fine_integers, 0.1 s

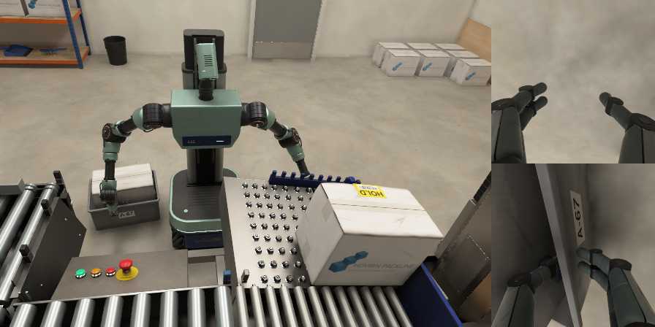R 18 -520 160, -42 -8 -90, 90 5 -43, 18, tips 0 -22 145, 12 13 146, -12 14 146. L 49 583 103, -18 -2 -98, 43 -90 -6, 79, tips 0 49 145, 12 -47 147, -12 -47 147. Camera 1452 -63 1613, -77 15 -62, 14 99 7
1847,-52035,15954,-19334,-20703,5117,1787,0,-2152,14533,1151,1297,14564,-1152,1392,14564,4874,58311,10286,-30346,-6901,2817,7885,0,4877,14518,1152,-4710,14653,-1151,-4726,14671

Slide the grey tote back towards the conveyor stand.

1966,-51196,15899,-19408,-21173,5654,1790,0,-1873,14539,1151,1613,14633,-1151,1679,14654,4837,58314,10276,-30350,-6912,2809,7941,0,4885,14513,1152,-4720,14650,-1151,-4713,14671
